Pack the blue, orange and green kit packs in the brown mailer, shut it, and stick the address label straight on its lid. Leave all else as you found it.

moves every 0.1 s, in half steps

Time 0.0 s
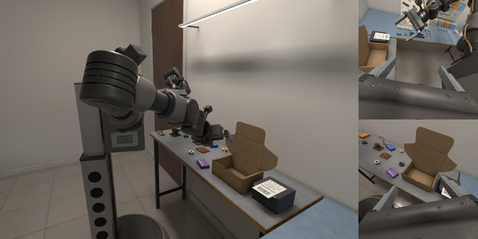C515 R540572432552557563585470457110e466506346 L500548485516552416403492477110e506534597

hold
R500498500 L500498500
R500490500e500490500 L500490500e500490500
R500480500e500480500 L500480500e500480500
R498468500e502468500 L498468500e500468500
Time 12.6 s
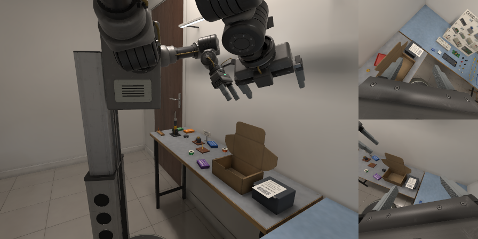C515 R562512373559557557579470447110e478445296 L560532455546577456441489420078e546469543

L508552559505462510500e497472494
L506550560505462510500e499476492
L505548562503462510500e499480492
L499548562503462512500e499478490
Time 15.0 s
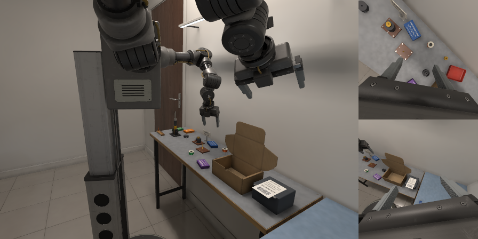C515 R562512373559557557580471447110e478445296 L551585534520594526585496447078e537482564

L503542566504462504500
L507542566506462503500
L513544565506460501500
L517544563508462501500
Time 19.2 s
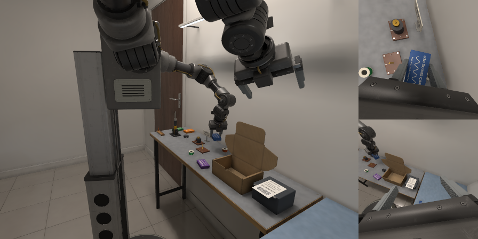C515 R562512373559557557580470447110e478445296 L562609550499589546600499503050e538507557

L479456398500534502500e543450435
L479456394500534502500e546446419
L479458394500536500500e543448409
L479456396500534500500e536452404
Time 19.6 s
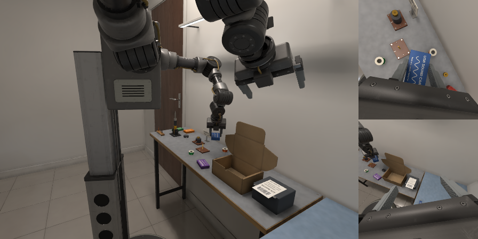C515 R562512373559557557579470447110e478445296 L558601531509589545598499481050e547496542

L479458398500534502500e530456400
L479458396500534502500e526448387
L479458396500534500500e519450381
L481458395500534500500e510458384
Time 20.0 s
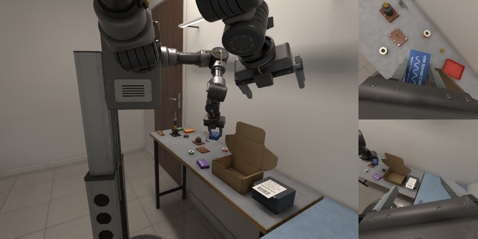C515 R562512373559557557580471447110e478445296 L554592510520589542591500458050e553486519

L487464399500534500500e500456389
L494474402500536500500e495462398
L505488411500536502500e491484416
L519502413500536502500e491504439
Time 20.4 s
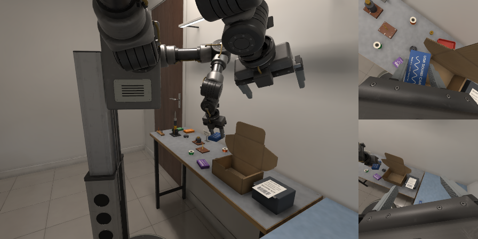C515 R562512373559557557579470447110e478445296 L553586488530589535575501434050e552479499

L536520422500534500500e496528466
Re502498498 L549536430498534498500e497536476
L562550437498534498500e501550494
L568562442498536500500e500578514
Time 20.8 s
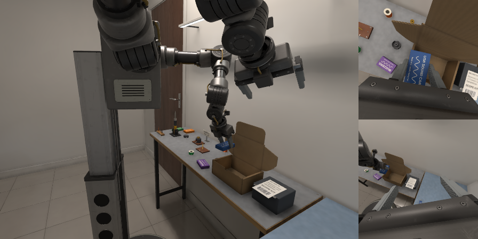C515 R562512373559557557580471447110e478445296 L564595473537589527557501418050e551487493

L566556455500530500500e501576526
L553546468500524498500e498560520
L532530480498514498500e498542518
L515514492498506498500e497528512
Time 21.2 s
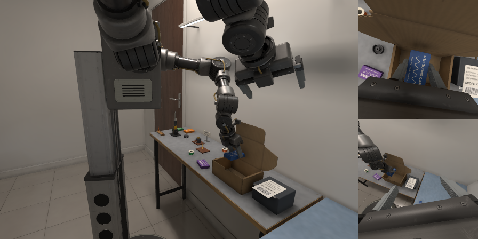C515 R562512373559557557580471447110e478445296 L573603467540589521545500411050e551499496

L504504500e499514510
hold
hold
hold
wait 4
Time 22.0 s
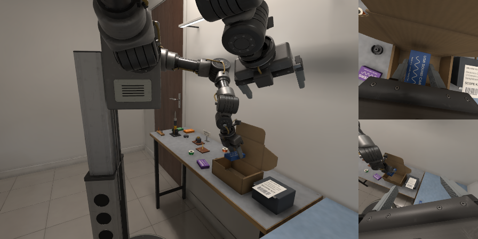C515 R562512373559557557580471447110e478445296 L573603467541589520545500411050e551501498

L506526503500502500500
L511554507e490560517
L511576507e483588526
L509584507e478588518
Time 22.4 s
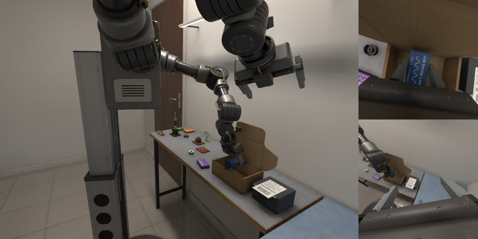C515 R562512373559557557580471447110e478445296 L575614468541589520544500410050e549511500

L504584504e473582511
L502576502e474568505
L500560500e478552500
L500542498500502498516e484538502
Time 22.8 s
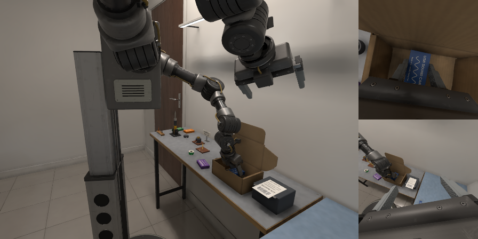C515 R562512373559557557580471447110e478445296 L576628468541589521544500410050e544525501

L500524498e490522503
L498512500
L500502500
hold
hold
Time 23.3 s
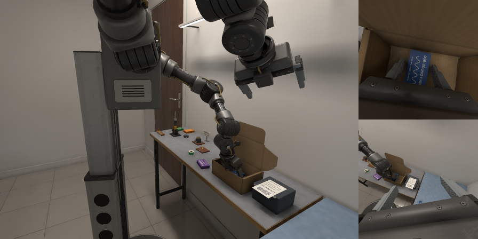C515 R562512373559557557580470447110e478445296 L575631468542589520543500410066e543528501

hold
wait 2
L500466502
L500430500
L498400498
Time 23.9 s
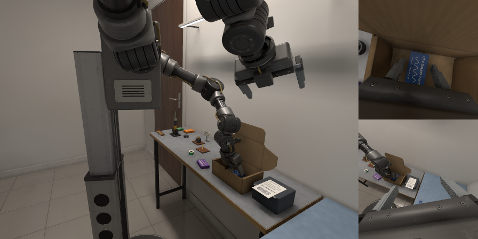C515 R562512373559557557580471447110e478445296 L575624468542589520543500410066e545524503

L492392499500498500505e528432513
L479400512500494500500e529416505
L463418532500488502515e526408499
L449444564502480502500e520414502
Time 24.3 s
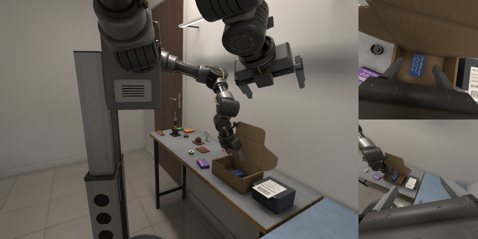C515 R562512373559557557580471447110e478445296 L571605470541589521547499412081e550509505

L441460589502474502510e515422508
L437468605502470502500e512426515
L437470607502468502509e509440525
L439472609502468502500e505448530
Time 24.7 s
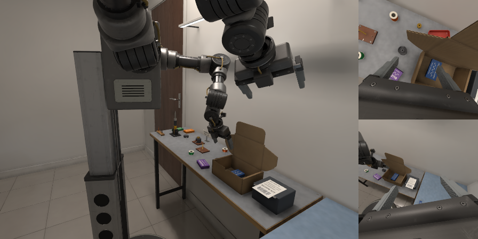C515 R562512373559557557580470447110e478445296 L559598489536589529563500422100e553494508

L443476607502470500510e504462540
L447480608502470500500e502474554
L451486610500468502500e494486573
L458494615500468502500e489492588
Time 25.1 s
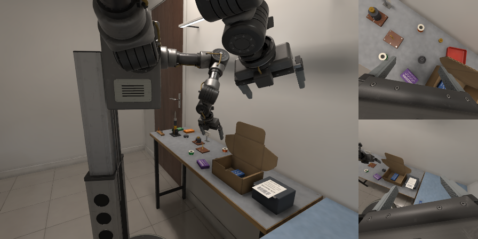C515 R562512373559557557580471447110e478445296 L549594508531589535576499435110e553488519

L462500617500470502500e484494596
L468506618502470500500
L474512615502470500500
L478514617500470500500e453508628
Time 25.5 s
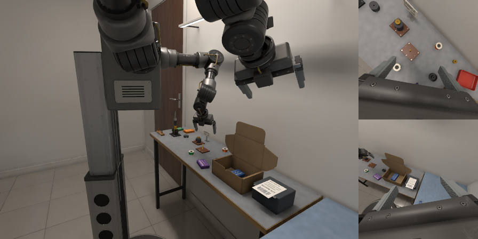C515 R562512373559557557580471447110e478445296 L542594531522589541588500453110e548488540

L480516617500472500500e440514637
L481518619500472500500e424520639
L479520619500470500500e414522632
L479516621500470500500e401522623
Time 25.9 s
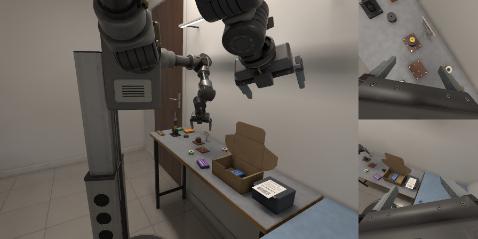C515 R562512373559557557580471447110e478445296 L538598555513589544596500472110e534491568

L478516617500472500500e395524610
L480516617502470500500e401520593
L480516617502470500500e405520574
L480516615500472500500e408520562
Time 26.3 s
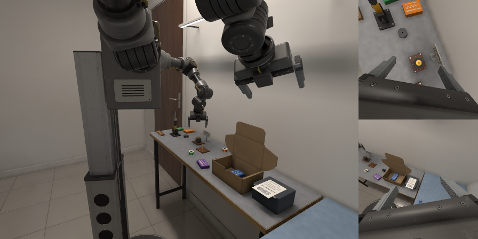C515 R562512373559557557580470447110e478445296 L533602583502588547600501496110e513496587

L480516615500472498500e415518551
L482516615500472498500e433514535
L480518617500470500500e450506525
L482516615500470500500
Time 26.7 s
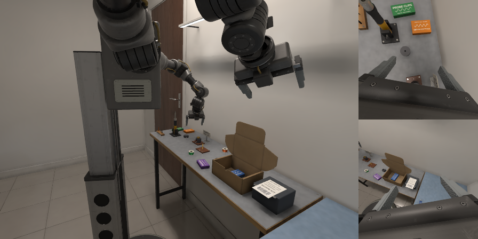C515 R562512373559557557579470447110e478445296 L529605606492589546599501516110e499499595

L480516615502470500500
L480516613502472498500
L482516611502472498500
L484514596500476498500
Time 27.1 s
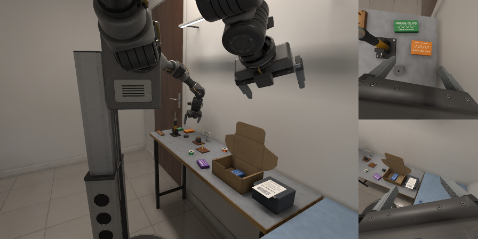C515 R562512373559557557580471447110e478445296 L525609630483588544593500537110e496502596

L490510574500482500500
L495506545502490500500
L498502520502494500500
hold
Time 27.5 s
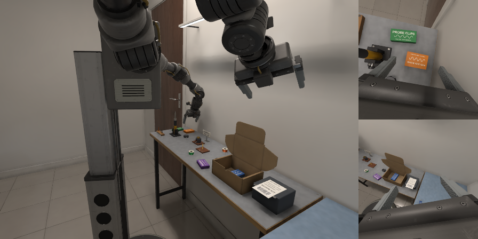C515 R562512373559557557580470447110e478445296 L523610641479588542589500545110e498505594

hold
hold
hold
hold
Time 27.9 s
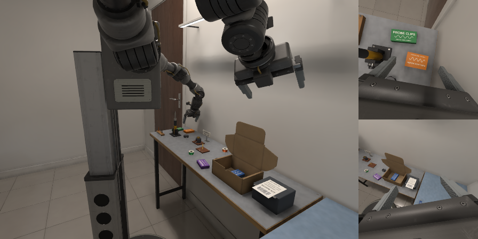C515 R562512373559557557580470447110e478445296 L523610641479588542589500545110e498506594

L498528502
L496554504
L495576507
L497578508
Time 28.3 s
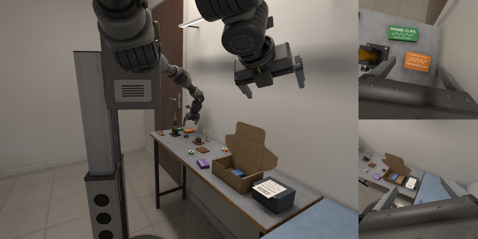C515 R562512373559557557580470447110e478445296 L522619642478588542589500546110e502513590

L497570508
L497554506500502500460
L498530504500500498460
L498514500500500500460
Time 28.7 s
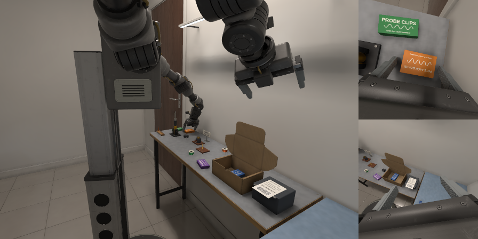C515 R562512373559557557580471447110e478445296 L522631643478588542589500545098e505527582

L500504500500500500460
L500504500500500500460
L500506500500500500490
L500506500500500500490
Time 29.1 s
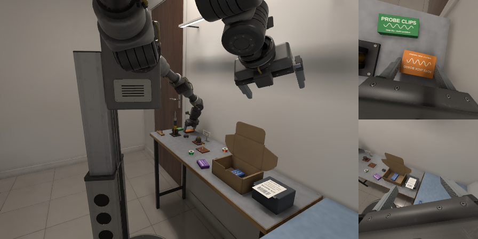C515 R562512373559557557580471447110e478445296 L522631643479588542589500546082e505528581

L500506500500500500490
hold
hold
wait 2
L497478494
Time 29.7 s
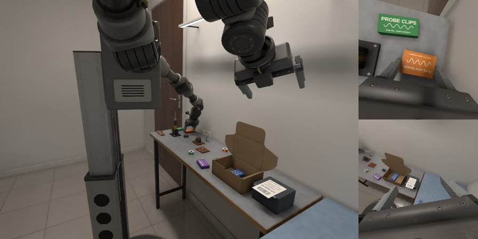C515 R562512373559557557580471447110e478445296 L522631643478588542589500546082e505528581

L497448488
L494424481500502500500
L494422464500506500500
L500436440500512500500
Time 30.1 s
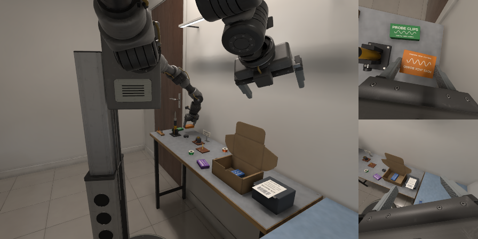C515 R562512373559557557580470447110e478445296 L521617638480588543590500543082e498511593

L505458417500518500500
L509478400498524500500
L511488392498528502500e500482504
L512494388500528502500
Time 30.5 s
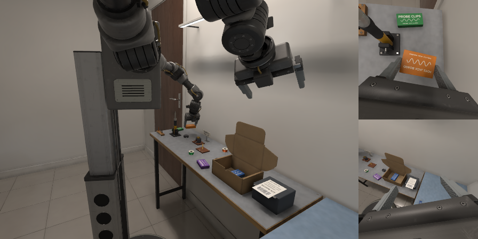C515 R562512373559557557580470447110e478445296 L523613617488588545596500526082e493504597

L514494386500528500500
L512494386500528500500
L512494386500528500500
L512494386500528500500e549512473
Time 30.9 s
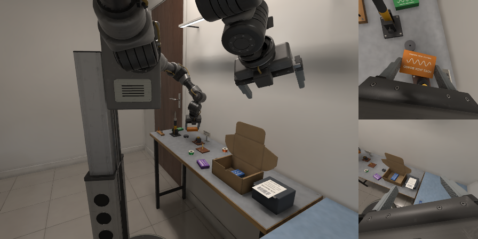C515 R562512373559557557579470447110e478445296 L526611594497588547600499507082e499505594

L512494386498528502500e558516464
L512494388500528502500e566520457
L514494386500528500500e580516441
L514494388500528500500e594508424
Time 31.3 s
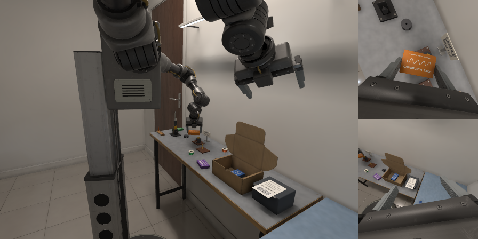C515 R562512373559557557579470447110e478445296 L528610571507588546599499487082e512509585

L516492386500528500500e607498406
L516494388500528502500e609494390
L522492389500528502500e605488374
L527492391500528502500e592488365
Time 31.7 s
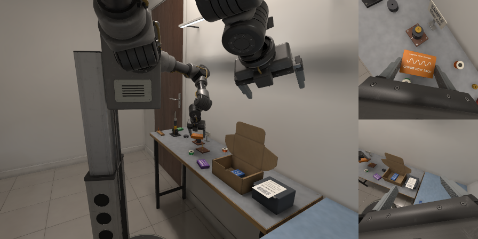C515 R562512373559557557579471447110e478445296 L532609548516588544594500467082e534508564

L530492390500528500500e578488361
L535494392500528500500e561490371
L539492391500530500500e546490382
L543492395500528500500e534484384
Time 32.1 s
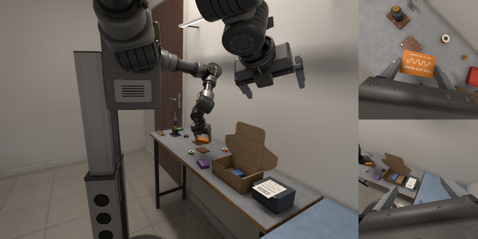C515 R562512373559557557579470447110e478445296 L540607526524588540586500448082e547505537

L545494395500528500500e527482393
L547494394500528500500e518484406
L547492392500530500500e511488418
L547492392498528500500e506488425
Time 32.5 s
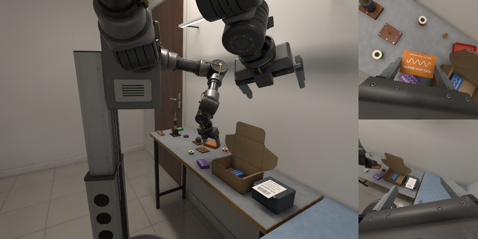C515 R562512373559557557579470447110e478445296 L550606504532588535573501432082e551502517

L545492395498528500500
L547492394500528500500
L547492394500528498500
L547492392498530498500
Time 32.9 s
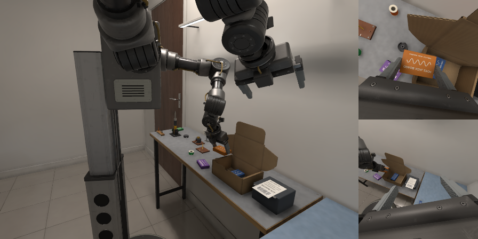C515 R562512373559557557579470447110e478445296 L559604482538588528559500419082e552501503

L543492397498528498500
L539492409500524500500
L529494431500518500500
L519496456498512498500
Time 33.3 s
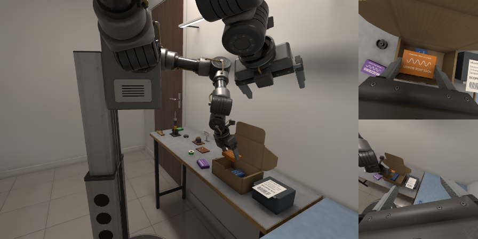C515 R562512373559557557579471447110e478445296 L566603466541588522546501411082e550500493

L508498481498506498500
L504500496500502500500
hold
hold
hold
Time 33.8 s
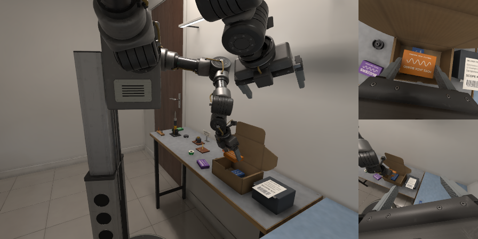C515 R562512373559557557580470447110e478445296 L567603464542588521544500410082e550500491

L507530505e496542521
L513564509e489582533
L513590511e481602532
L511592507e475598527
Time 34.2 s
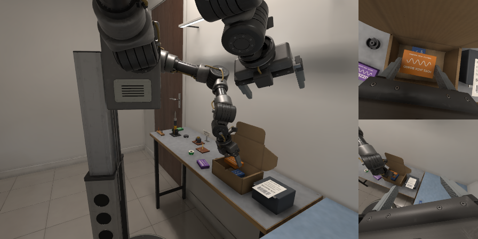C515 R562512373559557557579471447110e478445296 L569614465542588521544501410082e548512496

L504578504e472584523
L500556502500500498516e476564519
L498530500
L498514500
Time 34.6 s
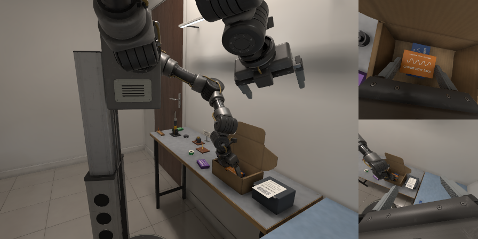C515 R562512373559557557580471447110e478445296 L570626465542588521544501410093e543526499

hold
hold
hold
hold
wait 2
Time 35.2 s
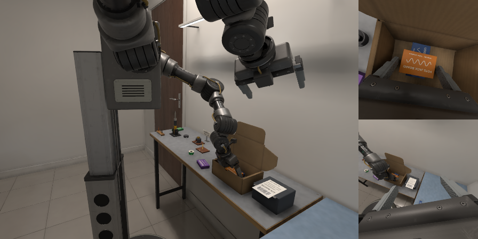C515 R562512373559557557580470447110e478445296 L570626465542588521544500410098e543526499

L500468500
L498432500
L494404499e527436509
L484400502500500500495e530416495
